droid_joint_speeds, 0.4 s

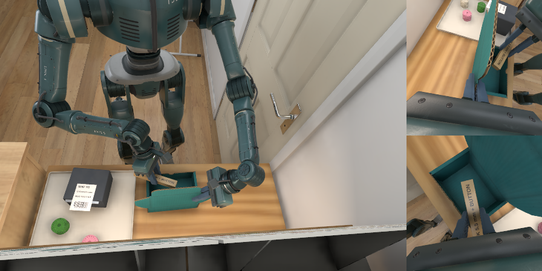R joints 26 23 -47 107 27 -87 -3, 447 -76 93, 34 17 -93, 79 -59 17, 25. L joints 55 7 -41 46 75 -84 -83, 565 25 128, -14 -62 -77, -97 22 -1, 2. Torso joints 494. Base. Camera 763 -159 875, -46 32 -83, 36 92 16

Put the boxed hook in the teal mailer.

[0.41, -0.20, -0.24, -0.58, 0.35, 0.27, -0.97, 0.79, 0.00, 0.00, 0.00, 0.01, 0.00, 0.00, 0.01, 1.00, 0.000, 0.000, 0.000, 0.000]
